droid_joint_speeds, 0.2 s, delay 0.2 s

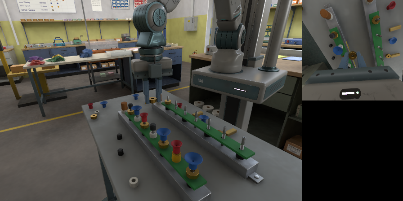R joints -12 35 -10 99 8 46 -67, 584 44 127, 0 0 -100, -91 41 0, 25. Torso joints 530. Base. Camera 887 412 326, -58 -72 -40, -77 64 -4

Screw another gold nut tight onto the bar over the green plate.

[0.07, -0.13, 0.57, 0.24, -0.38, -0.12, -1.27, 0.82, 0.000, 0.000, 0.000, 0.00]
